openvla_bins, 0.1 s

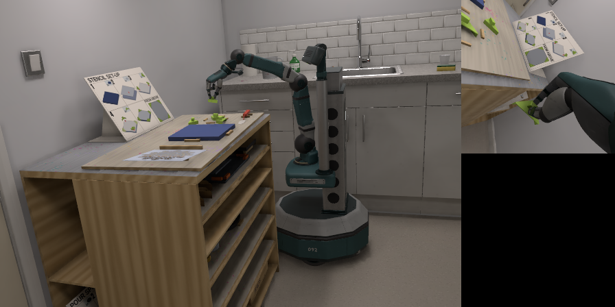R -93 -295 2090, -14 92 37, -92 1 -38, 1, tips 15 36 124, 16 58 126, 7 45 63. Base. Camera 1227, -9 -96 -28

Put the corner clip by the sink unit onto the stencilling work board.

134 133 111 128 119 124 0 128 128 128 128 128 128 128 128 128 128 128 128
